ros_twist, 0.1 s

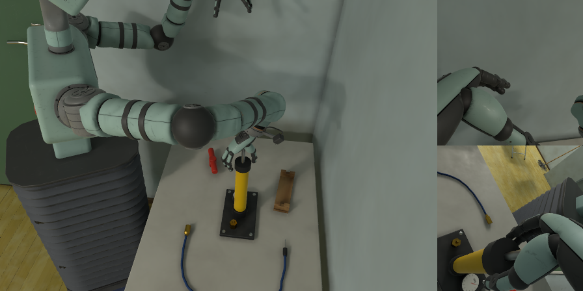R 436 -333 985, 17 -1 -99, -98 12 -17, 57, tips 12 4 105, 18 74 106, 3 74 105. L 523 -23 1300, -13 -80 -59, -94 28 -18, 81, tips 13 10 103, 18 -89 104, 3 -90 105. Base. Camera 96 -1040 1799, 26 68 -69, 94 -35 0

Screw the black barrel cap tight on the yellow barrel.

right_twist: {linear: {x: 0.003, y: -0.003, z: 0.000}, angular: {x: -0.01, y: 0.01, z: 2.11}}
right_gripper: {position: 0.058}
right_thumb: {thumb_x: 0.000, thumb_y: 0.000, thumb_z: 0.000}
right_index: {index_x: 0.000, index_y: 0.000, index_z: 0.000}
right_middle: {middle_x: 0.000, middle_y: 0.000, middle_z: 0.000}
left_twist: {linear: {x: 0.000, y: 0.000, z: 0.000}, angular: {x: 0.00, y: 0.00, z: 0.00}}
left_gripper: {position: 0.081}
left_thumb: {thumb_x: 0.000, thumb_y: 0.000, thumb_z: 0.000}
left_index: {index_x: 0.000, index_y: 0.000, index_z: 0.000}
left_middle: {middle_x: 0.000, middle_y: 0.000, middle_z: 0.000}
cmd_vel: {linear: {x: 0.000, y: 0.000}, angular: {z: 0.00}}
